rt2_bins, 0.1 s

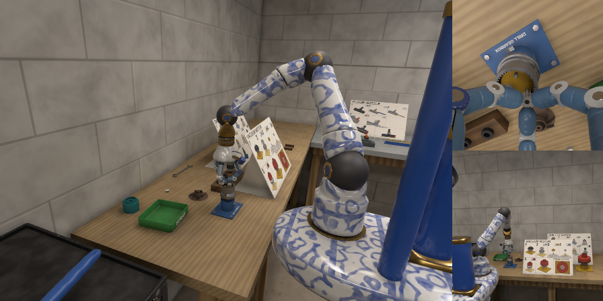R 454 -92 981, 0 0 -100, 86 51 0, 11, tips 0 -14 133, 12 6 133, -11 6 133. Base. Camera 103 744 1416, 37 -87 -32, -92 -40 3

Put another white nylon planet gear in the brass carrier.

0 128 128 126 128 128 128 255 128 128 128 128 128 128 128 128 128 128 128 128
